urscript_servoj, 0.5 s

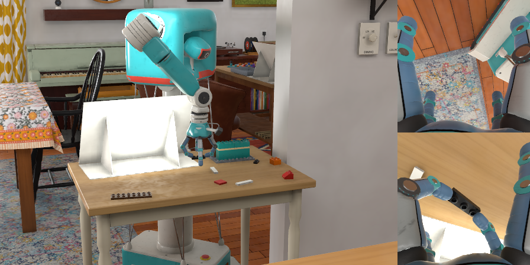R joints 64 80 -108 112 -107 44 22, 323 -423 815, -1 0 -100, -87 -50 1, 39, tips 0 -26 111, 81 0 120, 0 26 111, -87 0 116. L joints -38 7 2 47 65 -13 96, -131 349 475, 7 -3 -100, 97 -22 8, 126, tips 0 73 123, 73 0 123, 0 -73 123, -73 0 123. Torso joints 514. Base. Camera 1118 -2085 1339, -42 88 -23, 90 43 0
servoj([1.1210, 1.4046, -1.8862, 1.9554, -1.8754, 0.7677, 0.3781]) # right
rq_move(176) # right
set_thumb([0.000, -0.026, 0.111]) # right
set_index([0.081, 0.000, 0.120]) # right
set_middle([0.000, 0.026, 0.111]) # right
set_ring([-0.087, 0.000, 0.116]) # right
servoj([-0.6659, 0.1153, 0.0284, 0.8146, 1.1271, -0.2343, 1.6774]) # left
rq_move(0) # left
set_thumb([0.000, 0.073, 0.123]) # left
set_index([0.073, 0.000, 0.123]) # left
set_middle([0.000, -0.073, 0.123]) # left
set_ring([-0.073, 0.000, 0.123]) # left
set_torso([0.514])
set_base([0.000, 0.000, 0.0000])

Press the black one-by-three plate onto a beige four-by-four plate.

servoj([1.2293, 1.1268, -1.8349, 1.9924, -1.9113, 0.9358, 0.5954]) # right
rq_move(206) # right
set_thumb([0.000, -0.022, 0.109]) # right
set_middle([0.000, 0.020, 0.108]) # right
set_ring([-0.088, 0.000, 0.116]) # right
servoj([-0.6696, 0.1138, 0.0322, 0.8218, 1.1138, -0.2380, 1.6869]) # left
set_base([0.000, 0.000, -0.0003])
